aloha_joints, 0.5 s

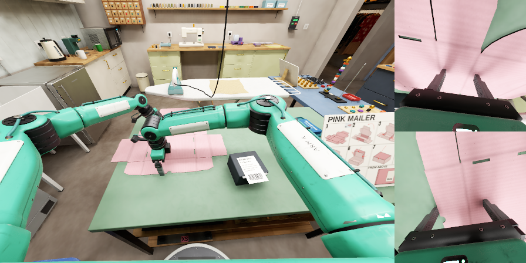R joints 92 -3 -102 87 91 -78 -4, 502 153 15, 3 0 -100, 100 7 3, 110. L joints 88 35 -101 67 120 -63 116, 735 189 18, 3 -49 -87, 100 6 0, 69. Torso joints 525. Base. Head -1 41. Camera 136 0 524, 75 -1 -66, -1 -100 0
[1.545, 0.614, -1.763, 1.172, 2.099, -1.101, 2.029, 0.62, 1.610, -0.051, -1.773, 1.512, 1.595, -1.369, -0.078, 1.00, 0.525, 0.000, 0.000, 0.000, -0.009, 0.723]

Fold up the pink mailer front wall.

[1.532, 0.609, -1.770, 1.168, 2.093, -1.091, 2.028, 0.63, 1.657, -0.045, -1.721, 1.503, 1.630, -1.421, -0.094, 1.00, 0.525, 0.000, 0.000, 0.000, -0.009, 0.723]
